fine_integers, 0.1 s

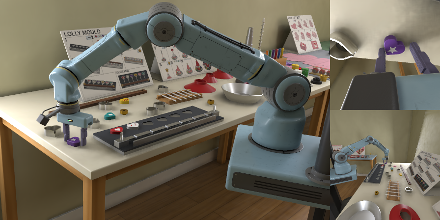R 678 170 799, 0 0 -100, -99 14 0, 50. Base. Camera 145 1149 1303, 22 -91 -34, -96 -26 7
67814,16977,79877,20572,-23729,-31,4986,0,0,0

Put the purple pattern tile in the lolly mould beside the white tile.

67816,16972,79905,20572,-23728,-30,3286,-7,-21,-2
